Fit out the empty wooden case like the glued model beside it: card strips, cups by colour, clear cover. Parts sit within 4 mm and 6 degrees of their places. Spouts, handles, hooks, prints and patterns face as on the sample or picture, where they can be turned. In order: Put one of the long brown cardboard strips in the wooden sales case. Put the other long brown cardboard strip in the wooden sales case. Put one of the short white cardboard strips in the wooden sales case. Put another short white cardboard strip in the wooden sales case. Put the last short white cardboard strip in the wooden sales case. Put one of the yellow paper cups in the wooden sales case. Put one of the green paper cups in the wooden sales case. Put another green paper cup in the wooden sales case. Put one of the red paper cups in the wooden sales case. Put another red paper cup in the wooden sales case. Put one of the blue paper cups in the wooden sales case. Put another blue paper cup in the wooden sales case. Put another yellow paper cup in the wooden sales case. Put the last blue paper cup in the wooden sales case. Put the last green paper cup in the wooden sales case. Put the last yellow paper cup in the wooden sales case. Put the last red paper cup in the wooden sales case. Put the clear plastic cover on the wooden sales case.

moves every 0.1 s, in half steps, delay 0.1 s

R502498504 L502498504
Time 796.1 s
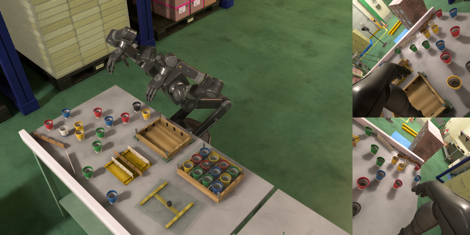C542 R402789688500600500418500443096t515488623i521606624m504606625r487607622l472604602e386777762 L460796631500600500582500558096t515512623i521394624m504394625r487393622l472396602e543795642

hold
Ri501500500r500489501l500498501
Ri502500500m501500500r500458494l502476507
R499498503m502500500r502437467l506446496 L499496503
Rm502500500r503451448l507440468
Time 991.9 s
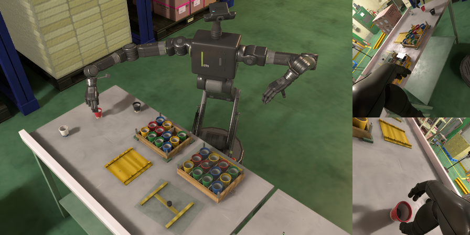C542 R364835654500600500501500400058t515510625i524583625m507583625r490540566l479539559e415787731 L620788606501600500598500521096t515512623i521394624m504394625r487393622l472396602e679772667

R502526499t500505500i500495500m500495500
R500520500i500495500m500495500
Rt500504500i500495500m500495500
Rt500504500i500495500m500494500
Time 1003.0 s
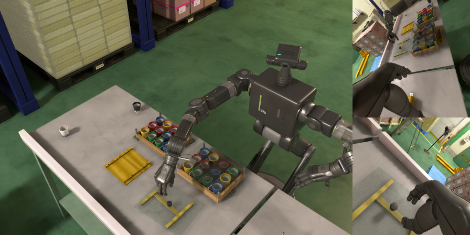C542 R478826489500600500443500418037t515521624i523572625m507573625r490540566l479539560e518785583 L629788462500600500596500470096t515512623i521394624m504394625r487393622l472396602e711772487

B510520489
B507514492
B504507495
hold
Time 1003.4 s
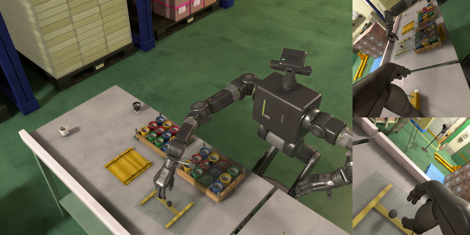C542 R477826484500600500440500420037t515521624i523572625m507573625r490540566l479539560e521785577 L627788452500600500594500467096t515512623i521394624m504394625r487393622l472396602e710772475

hold
hold
hold
hold
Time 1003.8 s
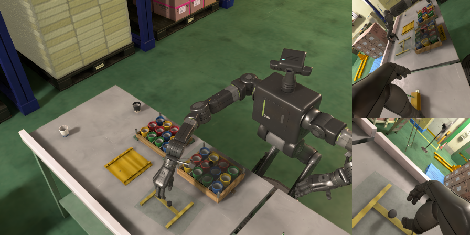C542 R476826485500600500440500420037t515521624i523572625m507573625r490540566l479539560e521785577 L626788453500600499594499467096t515512623i521394624m504394625r487393622l472396602e709772474

hold
hold
hold
R504524505i500501500
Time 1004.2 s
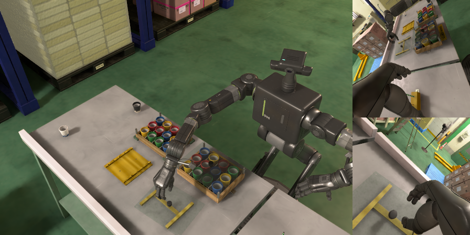C542 R477826484499600500440500420037t515521624i523572625m507573625r490540566l479539560e521785576 L627788452500600500594500467096t515512623i521394624m504394625r487393622l472396602e709772474

R510550502
R513572501 L501498502
R512570501
R509562500
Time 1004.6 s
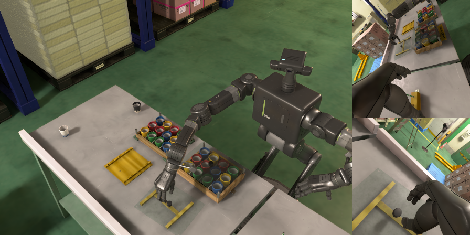C542 R478831484500600500440500420037t515521624i524573625m507573625r490540566l479539560e521789577 L627788452500600500594500467096t515512623i521394624m504394625r487393622l472396602e709772474

R503550503t500503500i500498500m500497500
R502534504t500505500i500496500m500495500
R500524504t500505500i500496500
Rt500505500i500496500m500495500
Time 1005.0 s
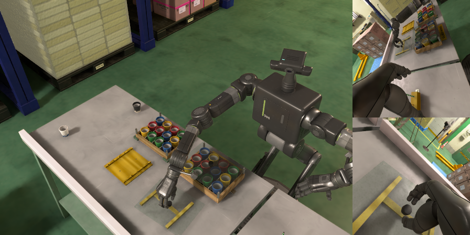C542 R479844484500600500440500420033t515523624i524571625m507570625r490540566l479539560e522794577 L627788452500600500594500467096t515512623i521394624m504394625r487393622l472396602e709772474

Rt500504500i500496500m500495500
Rt500504500i500496500m500495500
Rt500504500i500496500m500495500
Rt500499500i500496500m499500500
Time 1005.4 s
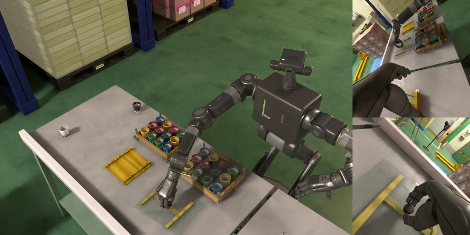C542 R479845484500600500440500420022t515528625i524566625m507564625r490540566l479539560e523795577 L627788452500600500594500467096t515512623i521394624m504394625r487393622l472396602e709772474

R501498502i500496500
Rt500506499i500499500m500496499
R501496502t501517495i499494498m500491497r500500498l500500498
R500482504t501518495i499493498m500491497r500500497
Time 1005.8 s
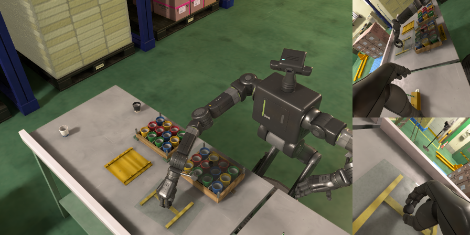C542 R479845484500600500440500420019t515529625i524563626m506562625r490540566l479539560e523795577 L627788452500600500594500467096t515512623i521394624m504394625r487393622l472396602e709772474

R499466503t502519494i499492497m499491496l501500497
R499454503t502521493i498490497m499489496r500500497
R501456502t502524491i498489496m499488494r500500497l501501498
R502470504t503526490i498488496m500487494r500500497l500500498
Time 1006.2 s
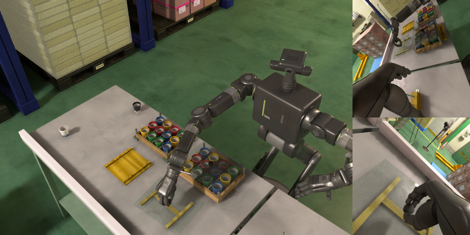C542 R479840484500600500440500420017t515531624i523563625m506562625r490540562l479539556e522793577 L627788452500600500594500467096t515512623i521394624m504394625r487393622l472396602e709772474

Rt503527489i498487495r500500497l500500498
Rl500500498
R501496502r500501497l500501498
hold
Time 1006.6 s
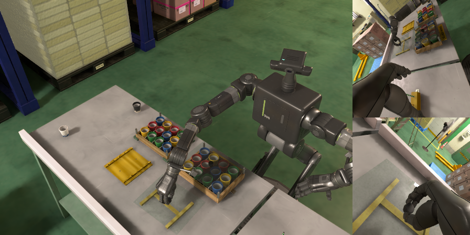C542 R479838484500600500440500420016t516531624i523563625m506562625r491540559l479540554e521792578 L627788452500600500594500467096t515512623i521394624m504394625r487393622l472396602e709772474

R501484508t502526490m499486494l500501498
R500464520r499501499
R495446544e467482548
R492442571499502498500e453484576
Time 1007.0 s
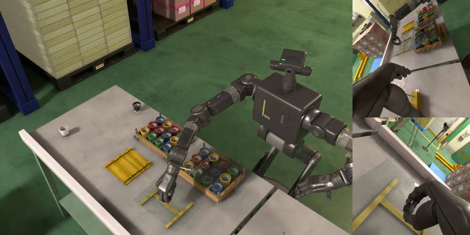C542 R479835486499600500440500420016t516531624i523563625m505561625r490542557l478541552e520792579 L627788452500600500594500467096t515512623i521394624m504394625r487393622l472396602e709772474

R491452594r500501499l500501499e449492597
R491462603500502500500e456500603
R490472605500502500500e465504603
R491478607e472504604
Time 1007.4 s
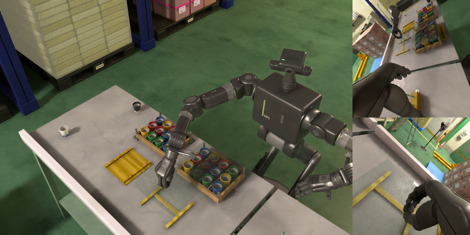C542 R477827502499600500439499421016t516531624i523563625m505561625r490542556l478542551e512790595 L626788452500600500594500467096t515512623i521394624m504394625r487393622l472396602e709772474

R492484609499502498500e477504605
R492486611e483502604
R490486610500502500500e489500603
R490488610500502500500t501526489r500501500e496500600
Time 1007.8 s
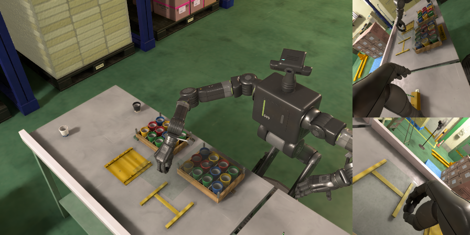C542 R476824522499600499438499421016t516531624i523563625m505561625r490543556l478542551e507791615 L627789452500600500594500467096t515512623i521394624m504394625r487393622l472396602e709772474

R490494610e502498598
R490494610500502500500e508494602
R490494610500502500500
R490494610
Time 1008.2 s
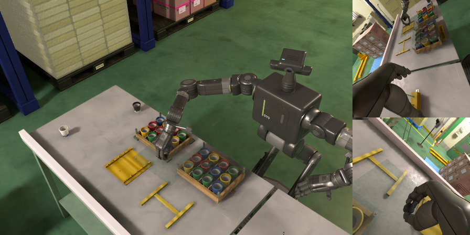C542 R474823542499600499437499422016t515531624i523563625m505561625r490543556l478542551e507791634 L627788452500600500594500467096t515512623i521394624m504394625r487393622l472396602e709772474

R491496607500502500500
R491496607
R491498607500502500500
R489498608
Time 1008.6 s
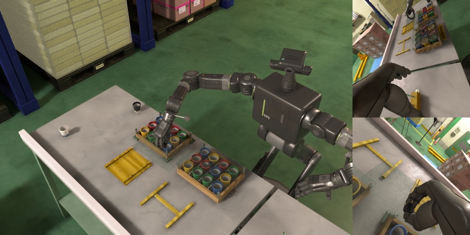C542 R472823562498600499436498423016t515531624i523563625m505561625r490543556l478542551e511789653 L627788452500600500594500467096t515512623i521394624m504394625r487393622l472396602e709772474

R491500607501502497500t500526490m500486493
R491500607
R491502607500502500500
R489506608
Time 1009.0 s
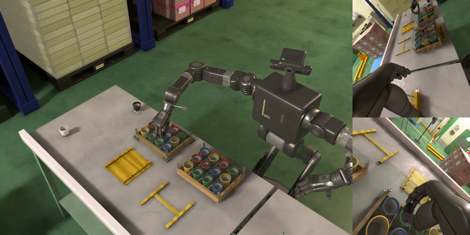C542 R470823581499600499435499424016t515531624i523563625m506561625r490543556l478542551e519785669 L627788452500600500594500467096t515512623i521394624m504394625r487393622l472396602e709772474

R490512596500502500500
R494518575500502500500
R495518548
R497510523
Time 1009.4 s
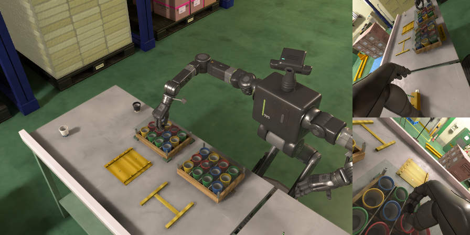C542 R469826598498600499435498424016t514531624i523563625m506561625r490543556l478542551e528779681 L627788453500600500594500467096t515512623i521394624m504394625r487393622l472396602e709772474

hold
hold
hold
hold
hold
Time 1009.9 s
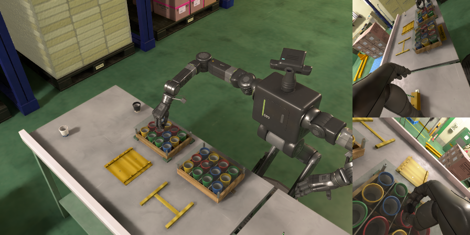C542 R469827600499600499434498425016t514531624i523563625m506561625r490543556l478542551e530777683 L627788452500600500594500467096t515512623i521394624m504394625r487393622l472396602e709772474

R501498497
R502498495
hold
hold
hold
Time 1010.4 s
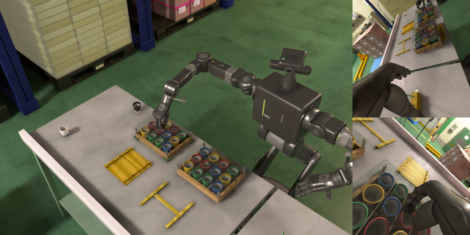C542 R469827599499600499434498424016t514531624i523563625m506561625r490543556l478542551e530778682 L627788452500600500594500467096t515512623i521394624m504394625r487393622l472396602e709772474

R499498498500502500500
R499498498502506499500
R499500498502508499500
R500504500t502526490i499488496
R500508500
